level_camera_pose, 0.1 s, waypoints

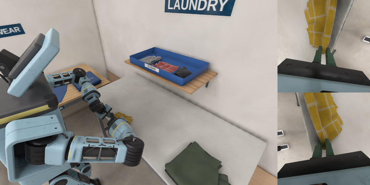R -164 831 690, 14 83 54, 67 -48 57, 12. L -276 803 785, 29 88 38, -67 47 -57, 14. Base. Camera 860, -3 59 80, 100 6 0
R459708423514583554567452557012 L431701446529588538433547443014 B500500500

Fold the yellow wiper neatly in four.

R456708418523585548566450556006 L429704443537587532433549444007
